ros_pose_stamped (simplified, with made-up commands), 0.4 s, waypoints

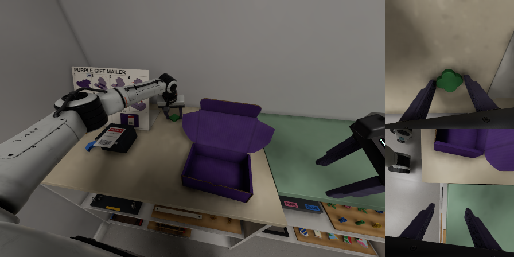R 395 -270 1022, 17 0 -98, 98 0 17, 70. L 712 285 878, 36 12 -93, -32 95 0, 67. Base. Head 15 42. Camera 151 22 1331, 72 19 -67, 26 -97 0
right_pose: {position: {x: 0.3949, y: -0.2702, z: 1.0220}, orientation: {x: 0.706, y: 0.703, z: 0.062, w: 0.062}}
right_gripper: {position: 0.0704}
left_pose: {position: {x: 0.7124, y: 0.2847, z: 0.8776}, orientation: {x: -0.158, y: 0.968, z: 0.032, w: 0.190}}
left_gripper: {position: 0.0673}
base: {forward: 0.0000, left: 0.0000, turn_left: 0.000}
head: {pan: 0.261, tilt: 0.732}

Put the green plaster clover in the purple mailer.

right_pose: {position: {x: 0.3947, y: -0.2704, z: 1.0220}, orientation: {x: 0.706, y: 0.703, z: 0.062, w: 0.062}}
left_pose: {position: {x: 0.7122, y: 0.2845, z: 0.8777}, orientation: {x: -0.158, y: 0.969, z: 0.032, w: 0.189}}
left_gripper: {position: 0.0593}
base: {forward: -0.0001, left: 0.0000, turn_left: 0.000}
head: {pan: 0.260, tilt: 0.732}
